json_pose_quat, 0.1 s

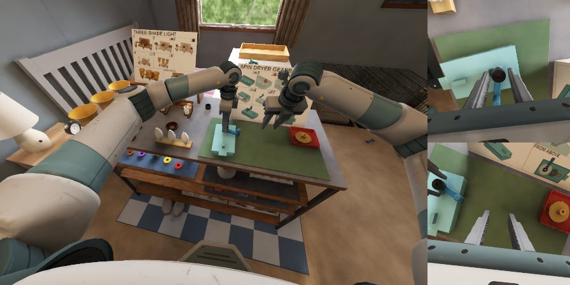R 628 -170 144, 33 5 -94, 13 -99 0, 42. L 674 19 77, 0 0 -100, 100 -9 0, 42. Base. Camera 135 9 562, 66 9 -75, 13 -99 0
{"right": {"position": [0.628, -0.170, 0.144], "rotation": [0.012, -0.984, -0.062, -0.167], "gripper": 0.042}, "left": {"position": [0.674, 0.019, 0.077], "rotation": [0.000, 0.740, 0.673, -0.002], "gripper": 0.042}, "base": [0.000, 0.000, 0.000]}

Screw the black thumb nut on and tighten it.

{"left": {"position": [0.674, 0.020, 0.077], "rotation": [0.001, 0.649, 0.761, -0.001]}}
